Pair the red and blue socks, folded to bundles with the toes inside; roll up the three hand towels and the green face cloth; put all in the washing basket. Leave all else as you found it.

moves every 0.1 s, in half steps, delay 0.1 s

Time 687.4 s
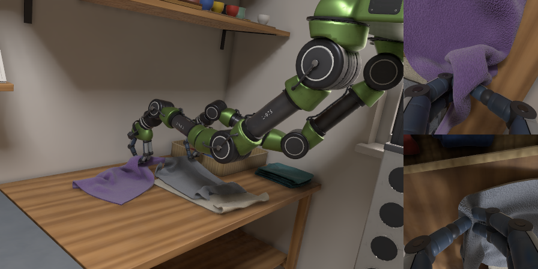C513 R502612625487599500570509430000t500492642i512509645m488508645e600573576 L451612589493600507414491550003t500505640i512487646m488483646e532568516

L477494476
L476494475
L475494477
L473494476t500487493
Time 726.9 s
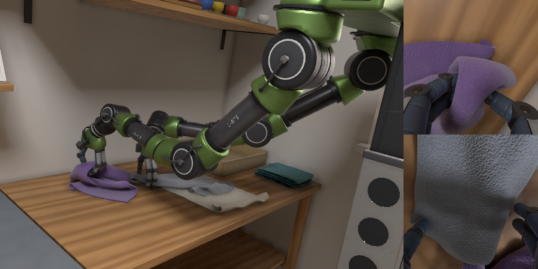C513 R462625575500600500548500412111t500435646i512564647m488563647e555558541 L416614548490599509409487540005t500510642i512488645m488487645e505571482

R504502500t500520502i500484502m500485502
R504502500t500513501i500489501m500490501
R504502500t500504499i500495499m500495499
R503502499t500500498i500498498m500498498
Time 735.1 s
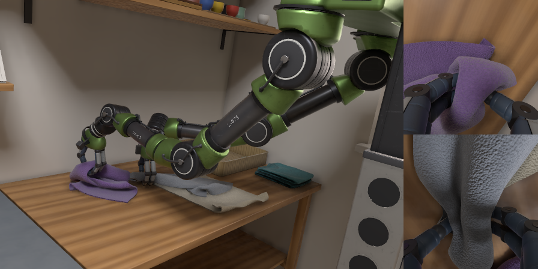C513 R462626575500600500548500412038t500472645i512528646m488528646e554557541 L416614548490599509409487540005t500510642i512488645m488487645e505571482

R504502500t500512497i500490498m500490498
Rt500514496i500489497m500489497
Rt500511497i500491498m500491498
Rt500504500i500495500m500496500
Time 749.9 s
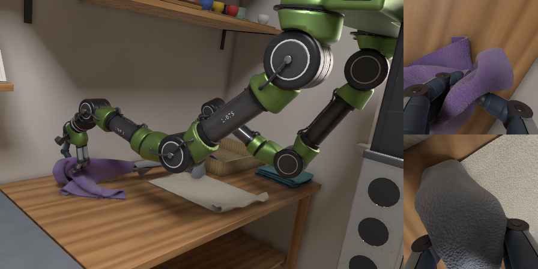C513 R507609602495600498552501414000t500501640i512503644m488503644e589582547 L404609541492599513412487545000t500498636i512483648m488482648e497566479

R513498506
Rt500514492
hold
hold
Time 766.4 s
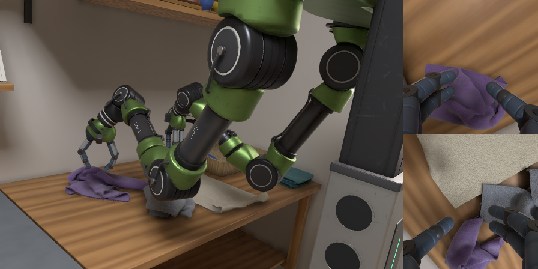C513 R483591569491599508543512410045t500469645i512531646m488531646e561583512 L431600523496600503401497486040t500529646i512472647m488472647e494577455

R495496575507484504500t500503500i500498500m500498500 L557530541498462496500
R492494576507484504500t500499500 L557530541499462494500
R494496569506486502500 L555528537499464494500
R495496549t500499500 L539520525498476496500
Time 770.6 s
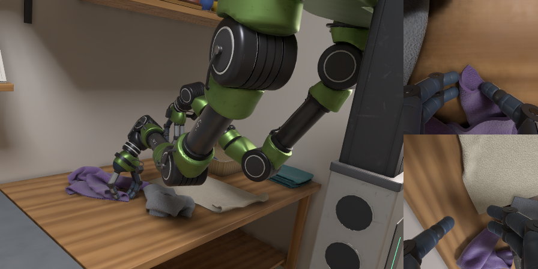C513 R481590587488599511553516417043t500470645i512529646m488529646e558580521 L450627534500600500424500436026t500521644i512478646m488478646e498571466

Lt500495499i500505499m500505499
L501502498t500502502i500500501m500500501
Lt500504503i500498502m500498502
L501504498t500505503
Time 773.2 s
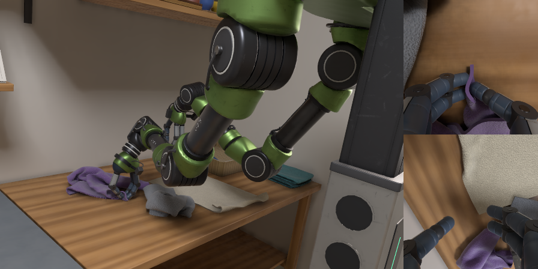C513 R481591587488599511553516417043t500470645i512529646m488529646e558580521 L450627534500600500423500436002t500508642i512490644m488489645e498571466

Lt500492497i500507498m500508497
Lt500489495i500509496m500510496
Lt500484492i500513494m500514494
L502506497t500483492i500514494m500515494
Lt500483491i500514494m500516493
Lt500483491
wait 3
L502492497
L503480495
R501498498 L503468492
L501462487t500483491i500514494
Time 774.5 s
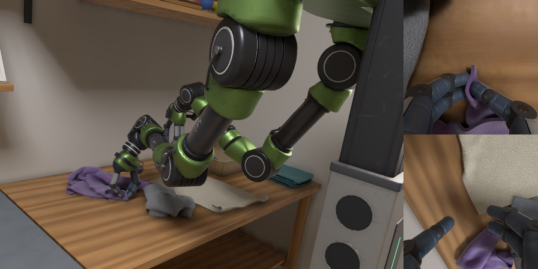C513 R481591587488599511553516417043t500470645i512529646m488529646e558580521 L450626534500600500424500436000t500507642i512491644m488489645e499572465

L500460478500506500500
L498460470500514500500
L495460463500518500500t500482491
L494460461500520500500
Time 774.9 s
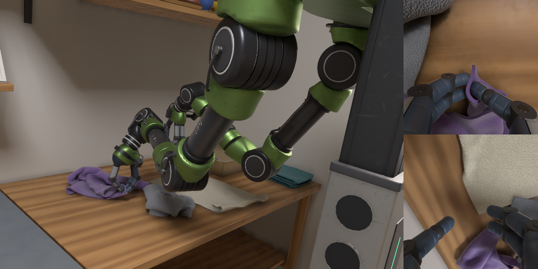C513 R481590587488599511553516417043t500470645i512529646m488529646e559580521 L450619530500600500420500439000t500507642i512492644m488489645e499574463

L494460458500520500500m500517492
L495460459499518502500t500482490
L495472471499512502500i500515493m500518492
hold
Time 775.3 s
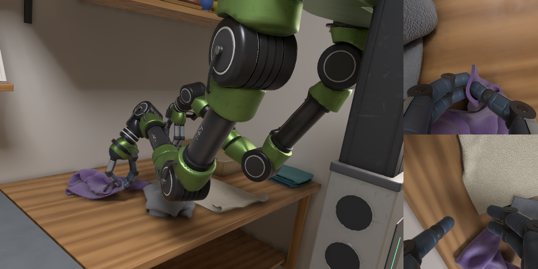C513 R481591587488599511553516417043t500470645i512529646m488529646e559580521 L449612523500600500414500449000t500507642i512491645m488488645e500578457

hold
L501498498
hold
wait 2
R491500477500502500500 L497500472500508500500
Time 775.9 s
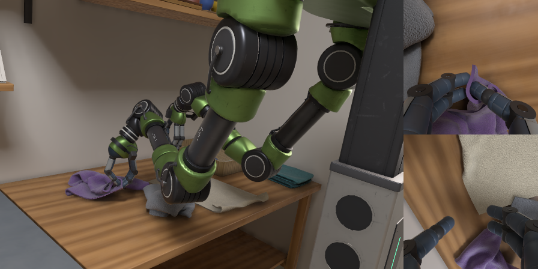C513 R481591587488599511553516417043t500470645i512529646m488529646e558580521 L449611522500600500413500450000t500507642i512491645m488488645e501578456

R479502458500504500500 L494502446500518500500
R472504444498506499500 L491506425500524500500
R469504440498506499500 L488506421500524500500
R469506440498506499500 L488506421500524500500
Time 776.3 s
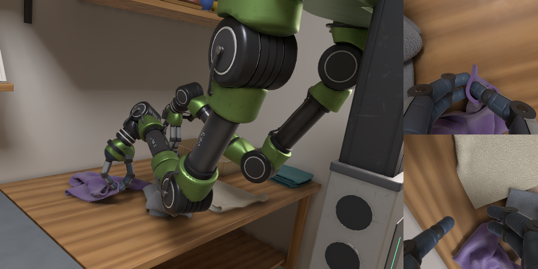C513 R478591581488599511551515415043t500470645i512529646m488529646e557580519 L447612514500600500409500459000t500507642i512491645m488488645e502582450

R469506440498506499500 L490504423500524500500
R469506440498508499500 L492504424500526500500
R469506440497508498500 L493504422500524500500
R469506440497506498500 L498506421498522499500
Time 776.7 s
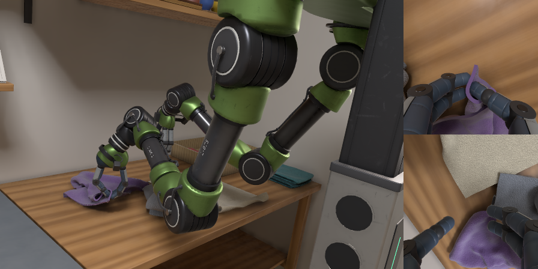C513 R472592570489599510548514413043t500470645i512529646m488529646e555580515 L445613501500600500404500473000t500506642i512491645m488488646e505587438

R471508441497506498500 L503506421498520499500
R471508441497506498500 L508506424500518500500
R471508441497506498500 L511504424499518502500
R472510440497506498500 L512504425499516502500
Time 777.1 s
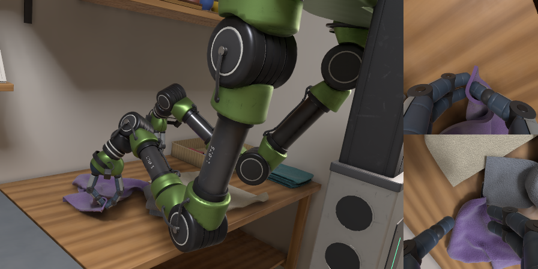C513 R467594560491599509545512411043t500470645i512529646m488529646e552579511 L445614487501600500401501485000t500506642i512491645m488488646e510590427

R474510441497506498500 L512504425500518500500
R473510442495506497500 L512506425500516500500
R471510441495506497500 L512506425500518500500
R471510441497506498500 L512504425500518500500
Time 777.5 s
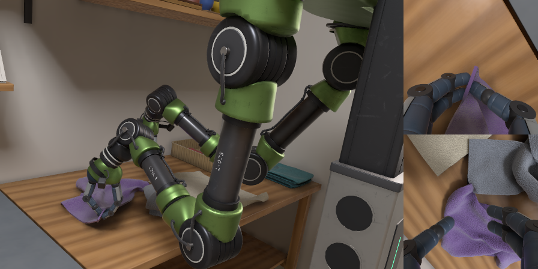C513 R462596550493600507541509409043t500470645i512529646m488529646e549578508 L447615474501600500400501495000t500506642i512491645m488488646e517592417

R474510443498504496500 L512504429500516500500
R482506460 L508502450
R491502480498502499500 L504500474499506502500
hold
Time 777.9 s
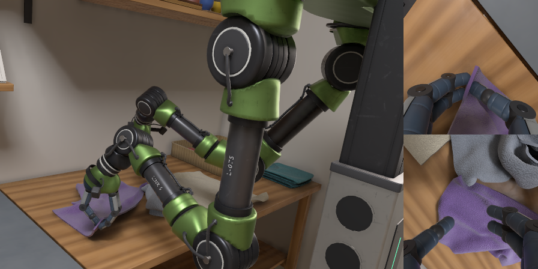C513 R457598541495600506540507408043t500470645i512529646m488529646e545576505 L449616463501600500400501503000t500506642i512491645m488488646e524592409

hold
L502498501500500500500
L503498499
hold
hold
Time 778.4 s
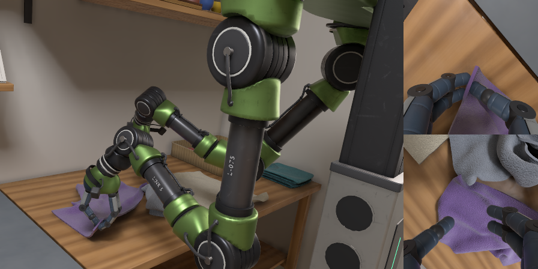C513 R457598541495600505539507408043t500470645i512529646m488529646e545576505 L449616463500600500400500504000t500506642i512491645m488488646e525592408

hold
R504498500 L504500500
hold
R504498500
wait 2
R484502480500488500500 L498498496504498498500
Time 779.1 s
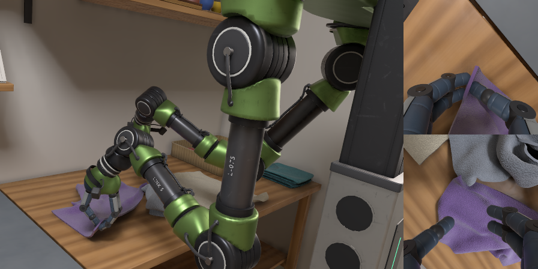C513 R457598541495600505539507408043t500470645i512529646m488529646e545576505 L449616463500600500400500504000t500506642i512491645m488488646e525592408

R467506462500478500500 L494496494507496493500
R453508447501470498500t500504499i500498500m500498500 L491496492510496492500
R449510442499468497500t500501500i500501500m500501500 L491496492511496490500
R448510441501466498500t500503500i500498500m500498500 L491498492511496490500
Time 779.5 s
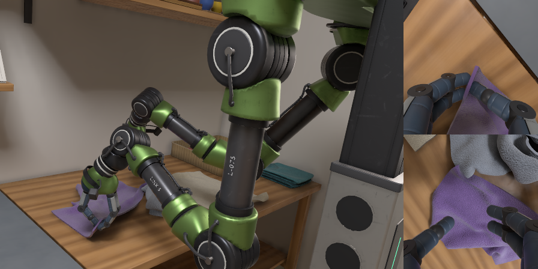C513 R453599536495600505548506413042t500470645i512529646m488529646e543575503 L448616462503600503400503503000t500506642i512491645m488488646e525592409

R449510439500466500500t500499500i500501500m500501500 L493496493511496490500
R450512440500466500500t500503500i500497500m500498500 L493496493511496490500
R450512440498466499500t500499500i500499500m500499500 L493496493511494490500
R448516441498464499500 L493498493510494492500
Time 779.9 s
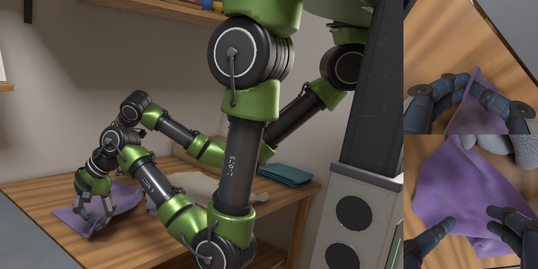C513 R443601526496600504565506424039t500472645i512528646m488529646e539573500 L446615461509599510400509501000t500506642i512491645m488488646e524593410

R447522438497462498500 L494498494508496491500
R447526438497460498500 L493498496507496493500
R445530437498460496500 L493498496507496493500
R445532437498458499500 L495498497508496491500
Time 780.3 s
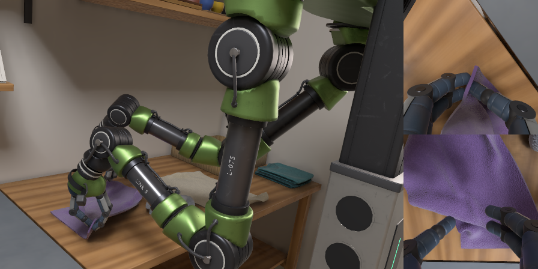C513 R434605515497600502580503440039t500471645i512527646m488528646e534568497 L445615460514598515401515498000t500506642i512491645m488488646e522593411

R445530437498458499500 L496498495508496491500
R445530437497458498500t500504500i500498500m500498500 L496498495508496491500
R448528441497460498500t500499500i500501500m500501500 L496498495507496493500
R465520459498472499500t500503500i500498500m500498500
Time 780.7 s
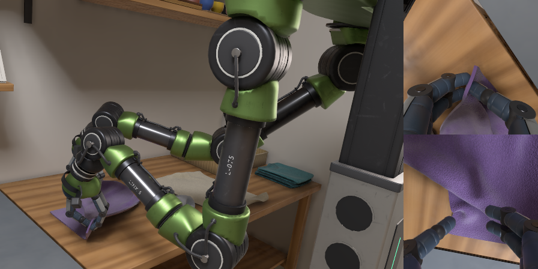C513 R423611504500600501593501462038t500472645i512527646m488527646e527562495 L444615460519596521402520497000t500506642i512491645m488488646e521593412

Rt500499500i500501500m500500501
hold
hold
hold
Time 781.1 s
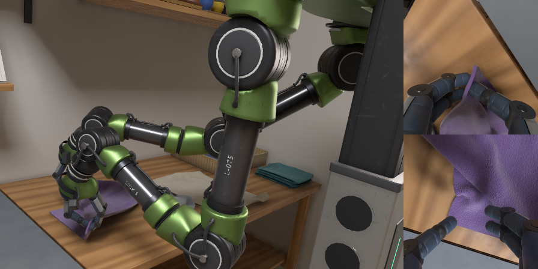C513 R419613499500600500597500474037t500473645i512527646m488527647e522557493 L443615459521595523403522496000t500506642i512491645m488488646e520593412

hold
R494512491
R487526483500498500500
R483534478
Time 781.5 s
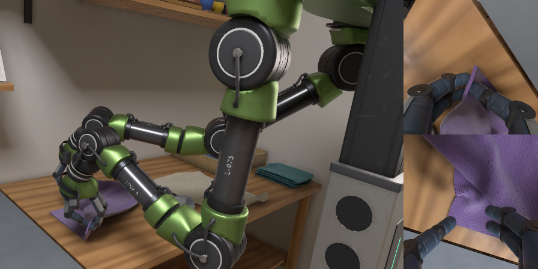C513 R418614499500600500597500474038t500472645i512527646m488527647e522556493 L443615459521595523403522496000t500506642i512491645m488488646e520593412

R487536480499498502500
R488532485499498502500
R493532489498498499500
R497528493
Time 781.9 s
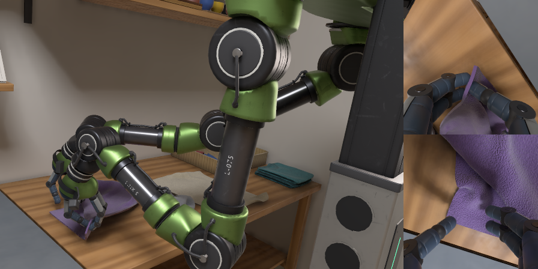C513 R415620495500600500597500475038t500472645i512527646m488527647e518551492 L443615459521595523403522496000t500506642i512491645m488488646e520593412

R500526496498500499500
R503518499
hold
hold
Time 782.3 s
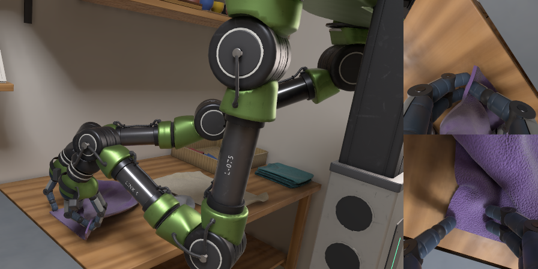C513 R414625494501600499597498476038t500472645i512527646m488527647e514544492 L443615459521595523403522496000t500506642i512491645m488488646e520593412

R504498500m500500499
hold
hold
hold
hold
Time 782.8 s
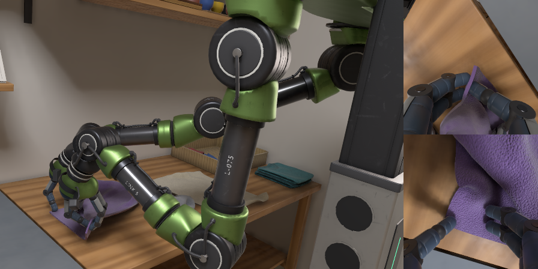C513 R414626494501600499597499476038t500472645i512527646m488527646e513543492 L443615459521595523403522496000t500506642i512491645m488488646e520593412

hold
R507496500
hold
hold
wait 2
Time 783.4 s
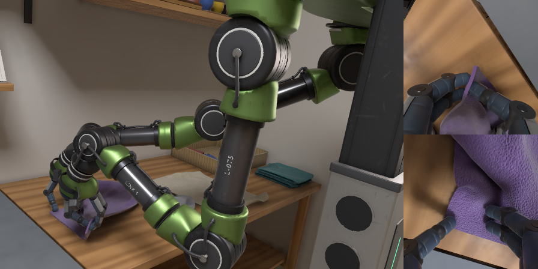C513 R415626494501600499597499476038t500472645i512527646m488527646e514545492 L443615459521595523403522496000t500506642i512491645m488488646e520593412

R504498500
R504502500
R504504500t500502500i500498500m500499500
R504506500t500509498i500494499m500494499
R504508500t500515496i500489498m500489498
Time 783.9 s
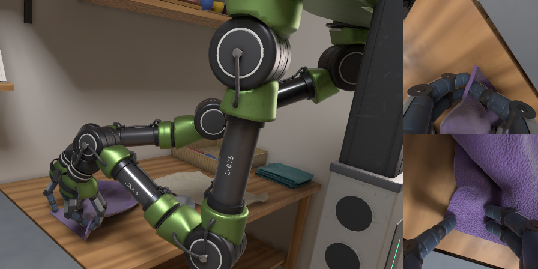C513 R414626494501600499597499476037t500473645i512527646m488527646e514544492 L443615459521595523403522496000t500506642i512491645m488488646e520592412

Rt500514495i500488497m500488497
Rt500508498i500492499m500492499
Rt500501501i500497500m500497500 L500500500
Rt500497503i500501502m500500502
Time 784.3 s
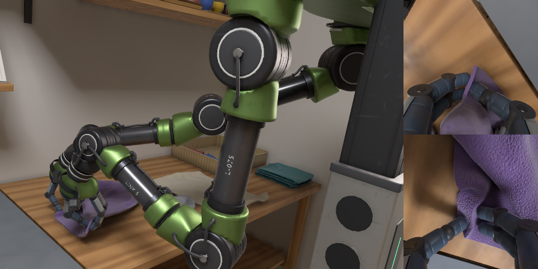C513 R414627494501600499597499476012t500487641i512516644m488516644e512541492 L443615459521595523403522496000t500506642i512491645m488488646e520592412

R506504499m500501502
R507506500t500497502
Rm500501501
Rt500497501i500502501m500502501
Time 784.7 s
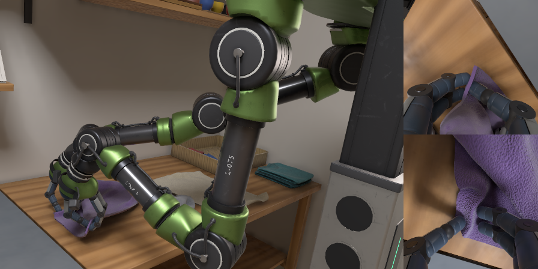C513 R414627494501600499597499476014t500485644i512516645m488516645e512540492 L443615459521595523403522496000t500506642i512491645m488488646e520592412

Rt500495501i500504501m500504501
Rt500493502i500506502m500506502
R507506500t500493502i500507502m500506502
Rt500493502i500507502m500507502
Rt500493501i500507502m500507502
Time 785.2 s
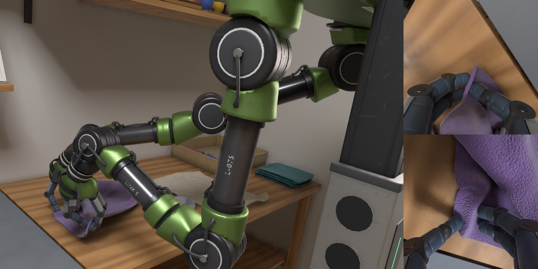C513 R414626494501600499597499476020t500480645i512518645m488518645e512540492 L443615459521595523403522496000t500506642i512491645m488488646e520592412

Ri500507502m500508502
Rt500495501i500507502
Rt500502500i500501501m500500501
Rt500507498i500496499m500496499
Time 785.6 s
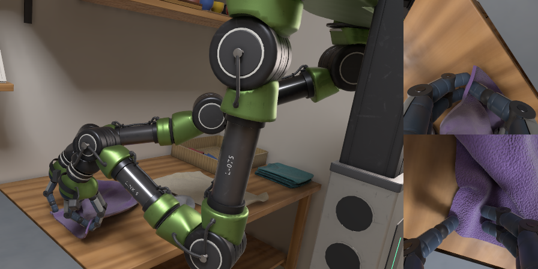C513 R414626494501600499597499476029t500475645i512521646m488522646e512540492 L443615459521595523403522496000t500506642i512491645m488488646e520592412

R510508499t500512496i500492498m500492498
Rt500512496i500491498m500491498
Rt500514495i500489497m500488497 L502498501
hold
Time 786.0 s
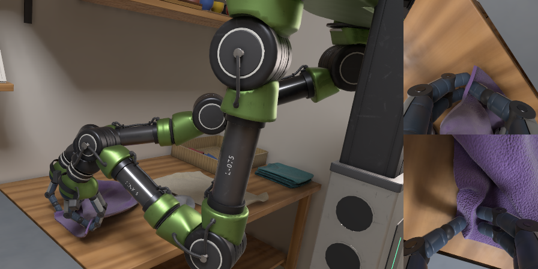C513 R414627494501600499597499476010t500487642i512514644m488515644e512540492 L443615459521595523403522496000t500506642i512491645m488488646e520593412

Rt500509497i500492498m500491498
Rt500505499i500494499m500494499
Rt500503500i500496500m500496500
R507506500t500502500i500497500m500497500
Rt500504499i500496499m500495499
hold
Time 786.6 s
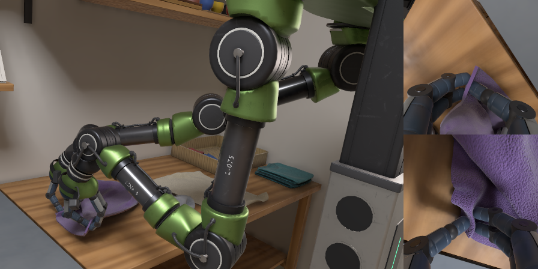C513 R414627494501600499597499476004t500490642i512511644m488511645e512541492 L443615459521595523403522496000t500506642i512491645m488488646e520592412

Rt500510496i500491497m500491497
Rt500512495i500489496m500489496
Rt500516492i500486494m500486494
Rt500517491i500485494m500485493
R504504500
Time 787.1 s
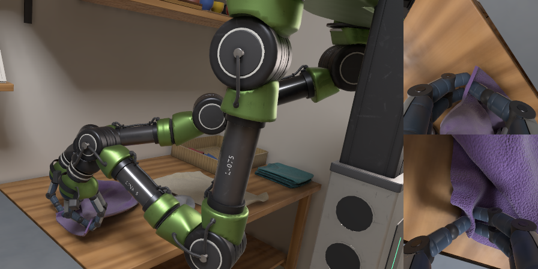C513 R414627494501600499597499476002t500492642i512510644m488510644e512540492 L443615459521595523403522496000t500506642i512491645m488488646e520592412

Rm500485494
hold
R507506500
hold
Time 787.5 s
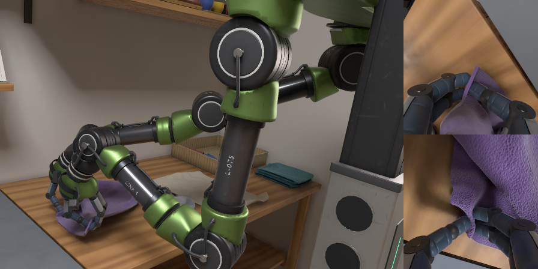C513 R414627494501600499597499476001t500492642i512510644m488510644e511539492 L443615459521595523403522496000t500506642i512491645m488488646e520592412

hold
hold
R507494500
R509480501
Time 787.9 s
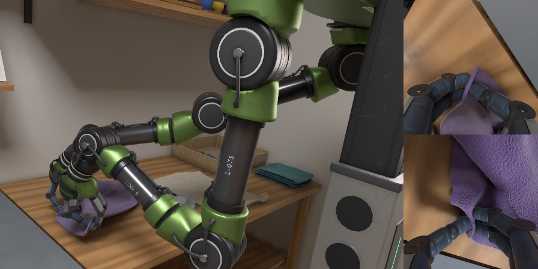C513 R414627494501600499597499476001t500492642i512510644m488510644e512540492 L443615460521595523403522496000t500506642i512491645m488488646e520592412

R512468503m500485493
R516460505t500517491 L501494498
R523456508501506503500 L500488500499502502500
R529454511502510504500 L496482500500504504500
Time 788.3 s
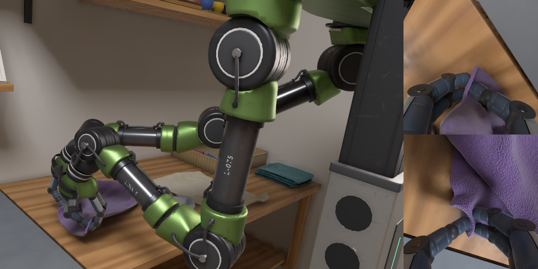C513 R415623495501600499597499476001t500491642i512510644m488510644e517549492 L443615459521595523403522496000t500506642i512491645m488488646e520593412

R534452517504514505500 L493480500498506506500
R538452519506514506500 L491478499496508507500
R541452521506516506500 L491476499496508507500
R540454519505516503500 L491476499496506507500
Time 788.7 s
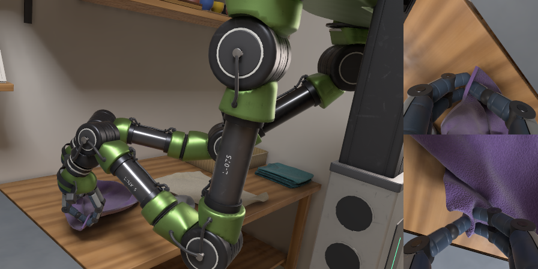C513 R420615497498600501595502469001t500491642i512510644m488510644e525560492 L441612459519596521402520499000t500506642i512491645m488488646e518592413

R529466514503512502500 L496482500497504505500
hold
R508494503
hold
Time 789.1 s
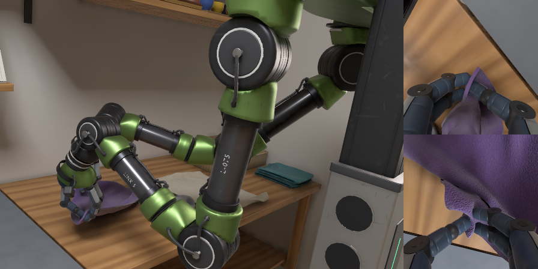C513 R425609500496600503592505462001t500491642i512510644m488510644e530565492 L440609459517597518401517501000t500506642i512491645m488488646e516592414

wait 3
L503498499
R500498500
hold
R500498500
hold
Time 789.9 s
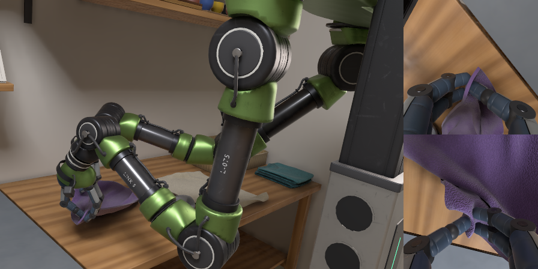C513 R425609500496600503592505462001t500491642i512510644m488510644e530565492 L440609459517597518401517501000t500506642i512491645m488488646e516592414

hold
R519482519502504504500 L499480516502504508500
R535464539506508509500 L494462532503508514500
R548450554507512511500 L491448544503512518500
R552446559507514511500 L491444548502512520500
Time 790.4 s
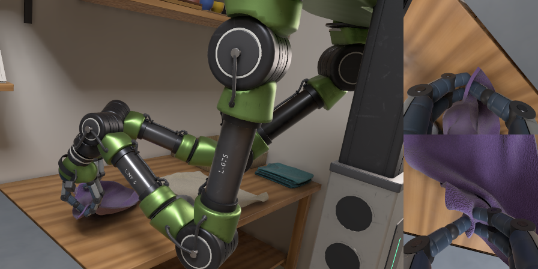C513 R427606503494600505592507460001t500491642i512510644m488510644e532567493 L439607461514597519401513503000t500506642i512491645m488488646e516592415

R552446559508514510500m500485494 L489442550503512521500
R549446557508514510500 L489444547503512521500
R548444559508514510500 L489442547503512521500
R546442558508514510500i500485494 L488442552503512521500
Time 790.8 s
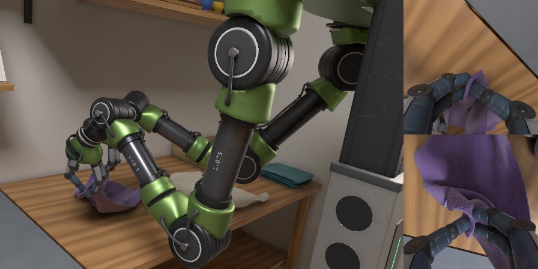C513 R435597513488599510587515454001t500491642i512510644m488509644e539573495 L437597470503598519401501511000t500506642i512492644m488488646e512592418

R542438560510514514500t500518491 L489436559507512523500
R539436562511514516500 L488434564507512526500
R534432562512514519500i500485493m500485493 L488430568509512527500
R531430563512514519500 L487428572511512528500
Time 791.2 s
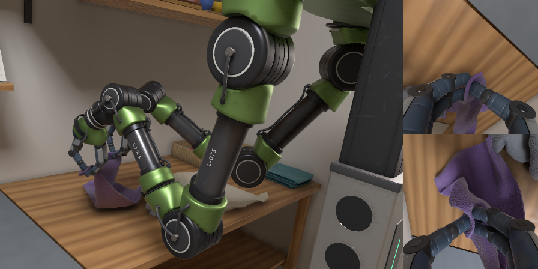C513 R442587523481597516581525448001t500491642i512509645m488509644e544577498 L434587479491597522402487518000t500506642i512492644m488488646e508591423

R530428561513514520500 L486428574511512528500
R529428563513514520500 L486428574511510528500
R527430562513514520500 L485428571511510528500
R524430560513514520500t500519490 L487430570511512528500
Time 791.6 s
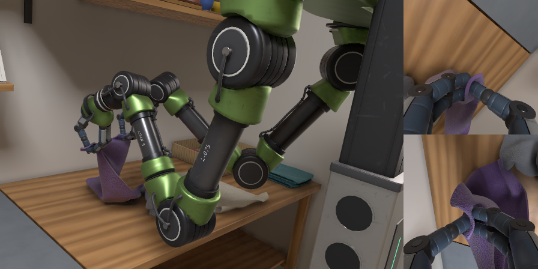C513 R447573536470592526572540443001t500491642i512509645m488508644e547578500 L430573494476592530408468524000t500506642i512492644m488488646e504589430

R518434557512512519500 L484434566509510527500
R513436554510510518500 L485436561508508521500
R508438548509506515500i500484493 L484438559507506519500
R504440545509506515500 L482440558507506519500
